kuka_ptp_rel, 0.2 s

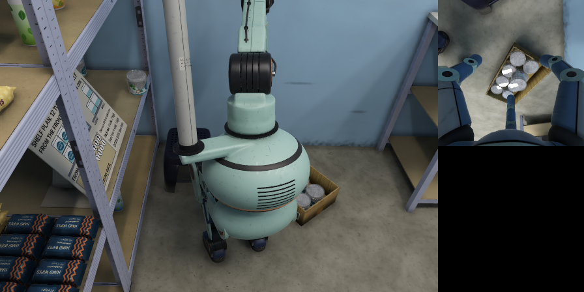R joints 25 58 103 40 12 5, 366 -190 361, -4 5 -100, 35 -93 -6, 108, tips 0 -62 147, 53 32 147, -54 31 147. Torso joints 22. Base. Camera -855 369 1393, 71 -24 -66, -30 -95 2

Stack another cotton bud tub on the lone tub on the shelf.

PTP_REL {A1 5.53, A2 4.25, A3 -2.82, A4 7.15, A5 -0.54, A6 -17.38}
GRIP(108.8)
